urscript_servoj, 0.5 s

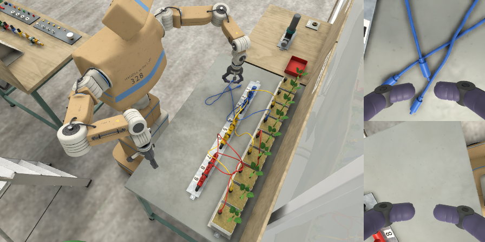R joints 119 50 -111 118 -81 12 -4, 362 -331 1041, 7 -1 -100, -94 34 -7, 18, tips 0 -18 130, 0 17 130. L joints 93 46 -110 79 -73 5 150, 427 396 908, -1 0 -100, -90 -43 1, 18, tips 0 18 130, 0 -17 131. Torso joints 559. Base. Camera 713 -609 2083, -28 44 -85, 84 55 0
servoj([2.0684, 0.8801, -1.9314, 2.0575, -1.4219, 0.2091, -0.0759]) # right
rq_move(219) # right
set_thumb([0.000, -0.018, 0.130]) # right
set_index([0.000, 0.017, 0.130]) # right
servoj([1.6207, 0.7959, -1.9122, 1.3781, -1.2673, 0.0908, 2.6096]) # left
rq_move(218) # left
set_thumb([0.000, 0.018, 0.130]) # left
set_index([0.000, -0.017, 0.131]) # left
set_torso([0.559])
set_base([0.000, 0.000, 0.0000])

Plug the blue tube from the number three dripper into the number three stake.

servoj([2.0681, 0.8795, -1.9316, 2.0564, -1.4217, 0.2092, -0.0766]) # right
servoj([1.5236, 0.7814, -1.8498, 1.3323, -1.2467, 0.0316, 2.9225]) # left
set_index([0.000, -0.018, 0.131]) # left
